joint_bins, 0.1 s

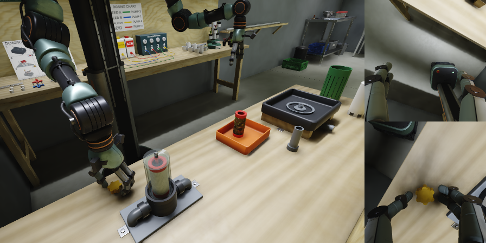R joints 12 27 52 28 -68 -34, 429 -480 20, 0 0 -100, 96 29 0, 51, tips 0 -34 145, 12 34 146, -12 34 146. L joints 20 15 85 14 -105 89, 517 333 205, 0 0 -100, 0 -100 0, 126, tips 0 75 145, 12 -74 147, -12 -74 147. Torso joints 900. Base. Camera 795 -697 455, -44 73 -52, 86 50 -3

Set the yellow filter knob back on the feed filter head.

128 128 128 128 128 128 104 128 128 128 128 128 128 128 128 128 128 128 128 128 128 128 255 128 128 128 128 128 128 128 128 128 128 128 128 128
